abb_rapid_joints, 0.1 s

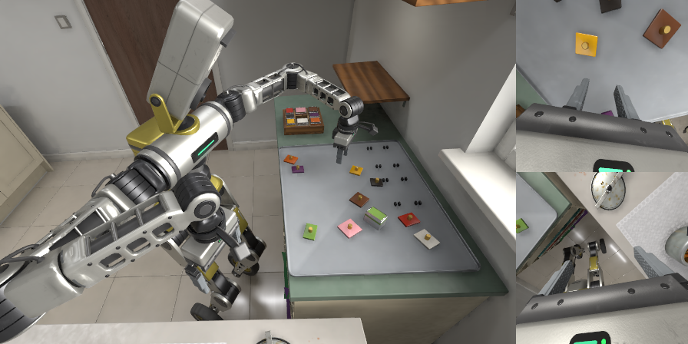R joints 131 65 -106 126 -64 97 -120, 320 -244 243, 0 0 -100, 0 -100 0, 110. L joints 97 72 -101 102 91 -86 24, 419 379 96, 0 0 -100, -9 -100 0, 46. Torso joints 413. Base. Camera 563 -431 753, -41 62 -67, 87 48 -8
T_ROB_R: MoveAbsJ [130.6,64.6,-106.0,125.9,-64.1,97.2,-119.5], vmax, fine, tool0;
T_ROB_R: g_MoveTo 110.0;
T_ROB_L: MoveAbsJ [97.2,72.2,-100.9,101.5,91.2,-86.0,23.9], vmax, fine, tool0;
T_ROB_L: g_MoveTo 46.3;
Set_torso [413.0];
Set_base [0.0,0.0,0.0];

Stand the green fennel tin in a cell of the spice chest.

T_ROB_L: MoveAbsJ [96.6,60.3,-100.9,94.5,92.5,-84.6,23.6], vmax, fine, tool0;
